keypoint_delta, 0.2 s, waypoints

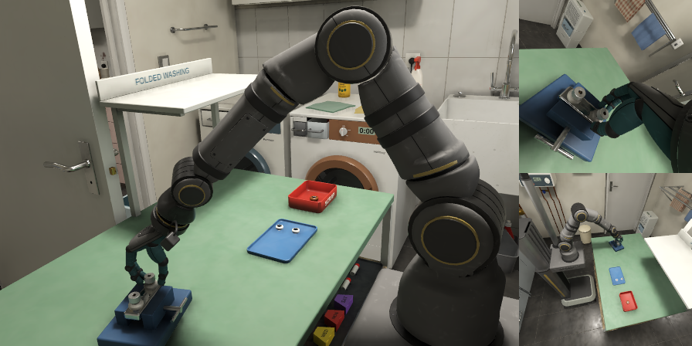R -219 434 621, 3 100 1, -95 2 30, 27, tips 13 20 104, 20 59 105, 5 59 105. Base. Camera 512, -2 36 93, 100 6 0

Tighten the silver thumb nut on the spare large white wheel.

R498496503492501535500499461t500500500i500500500m500500500 B500500500
